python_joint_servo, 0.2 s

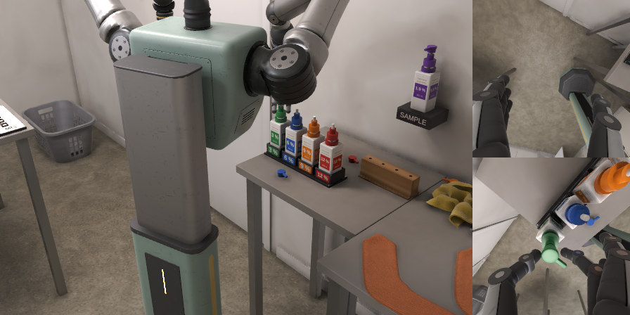R joints 122 4 -124 98 -54 27 -25, 505 6 1060, 0 0 -100, -88 -47 0, 31, tips 0 -26 144, 23 82 143, 0 23 146, -23 87 141. L joints -16 128 15 114 -68 31 -140, 442 428 1157, 0 0 -100, 0 -100 0, 126, tips 0 76 145, 23 -74 147, 0 -74 147, -23 -74 147. Torso joints 811. Base. Camera -917 -717 1720, 74 47 -48, 53 -85 -3
right.servo_j([2.121, 0.067, -2.164, 1.706, -0.948, 0.476, -0.432])
right.gripper.move(0.031)
right.move_thumb(0.000, -0.026, 0.144)
right.move_index(0.023, 0.082, 0.143)
right.move_middle(0.000, 0.023, 0.146)
right.move_ring(-0.023, 0.087, 0.141)
left.servo_j([-0.283, 2.242, 0.254, 1.983, -1.195, 0.539, -2.439])
left.gripper.move(0.126)
left.move_thumb(0.000, 0.076, 0.145)
left.move_index(0.023, -0.074, 0.147)
left.move_middle(0.000, -0.074, 0.147)
left.move_ring(-0.023, -0.074, 0.147)
torso.move(0.811)
base.move(0.000, 0.000, 0.000)

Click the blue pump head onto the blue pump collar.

right.servo_j([2.136, 0.074, -2.154, 1.719, -0.956, 0.477, -0.418])
right.gripper.move(0.032)
right.move_thumb(0.000, -0.026, 0.145)
right.move_index(0.023, 0.095, 0.135)
right.move_ring(-0.023, 0.094, 0.137)
left.servo_j([-0.283, 2.241, 0.254, 1.984, -1.195, 0.539, -2.439])
